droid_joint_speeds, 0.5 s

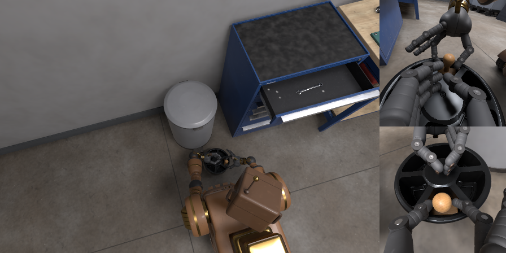R joints -16 10 88 62 -61 3, 393 -152 141, 31 68 -67, 91 -42 0, 33, tips 0 -26 145, 23 102 129, 0 25 146, -23 103 129. L joints 23 -10 33 -124 85 149, 430 -86 165, -29 -88 -37, -95 30 5, 0, tips 0 10 145, 23 -8 147, 0 -8 146, -23 -8 147. Torso joints 264. Camera 101 205 1975, 36 -7 -93, -27 -96 -3

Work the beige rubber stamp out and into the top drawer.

[-0.01, 0.02, 0.04, 0.00, -0.01, 0.01, 0.77, 0.000, 0.009, -0.001, 0.000, 0.000, 0.000, 0.000, -0.008, 0.000, 0.000, 0.000, 0.000, 0.00, 0.00, 0.00, 0.00, 0.00, 0.00, 1.00, 0.000, 0.000, 0.000, 0.000, 0.000, 0.000, 0.000, 0.000, 0.000, 0.000, 0.000, 0.000, 0.000]
